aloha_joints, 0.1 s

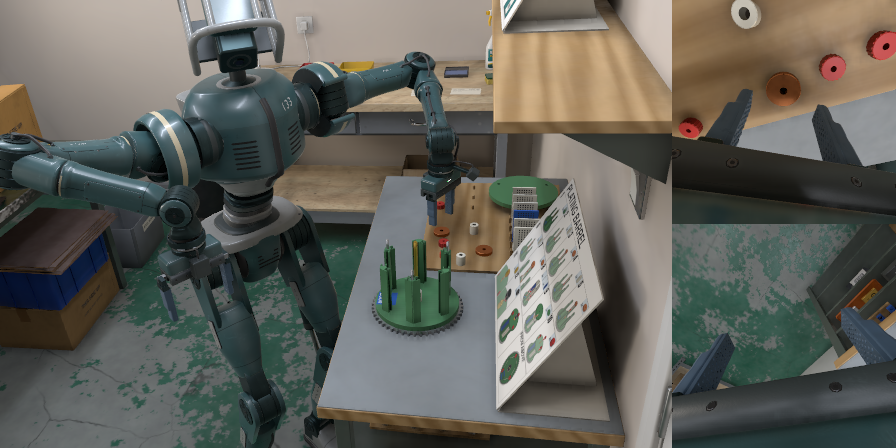R joints -23 112 17 134 -80 70 -130, 314 -309 170, 0 0 -100, 0 100 0, 110. L joints 101 94 -122 129 75 -74 46, 288 381 64, 0 0 -100, 16 -99 0, 63. Torso joints 446. Base. Camera 1310 -680 905, -71 50 -50, 62 78 -8
[1.764, 1.642, -2.137, 2.252, 1.317, -1.289, 0.807, 0.57, -0.410, 1.960, 0.298, 2.334, -1.399, 1.228, -2.271, 1.00, 0.446, 0.000, 0.000, 0.000]

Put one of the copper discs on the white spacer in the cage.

[1.712, 1.610, -2.172, 2.219, 1.274, -1.209, 0.823, 0.57, -0.408, 1.959, 0.297, 2.335, -1.400, 1.229, -2.271, 1.00, 0.446, 0.000, 0.000, 0.000]
